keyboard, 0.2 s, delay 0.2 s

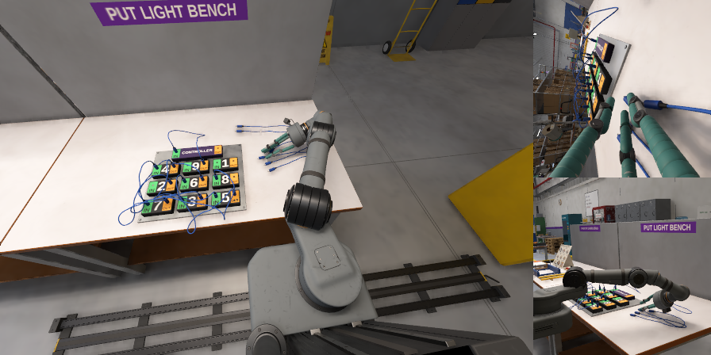R -2 681 625, -86 44 -27, -4 46 89, 29. Base. Head -8 55. Camera 709, 0 82 57, 100 0 0

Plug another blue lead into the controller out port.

> a1 f1
